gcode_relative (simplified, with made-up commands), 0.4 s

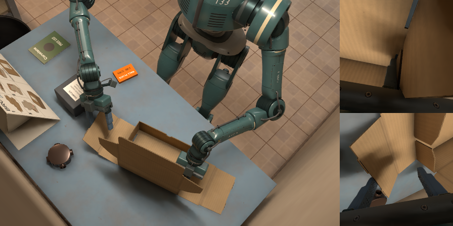R 566 -116 97, 35 43 -83, -12 90 41, 80. L 557 255 20, 52 6 -85, -13 99 -1, 2. Base. Camera 965 318 1359, -42 -18 -89, -55 83 9

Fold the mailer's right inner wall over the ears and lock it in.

T1 G91 G1 X-11.8 Y84.0 Z64.7 A-1.8 B0.0 C-0.3 S79.9
T2 G91 G1 X-0.4 Y0.5 Z0.1 A-0.2 B0.0 C-0.2 S0.0
M100 (base) 0.0 0.1 0.0
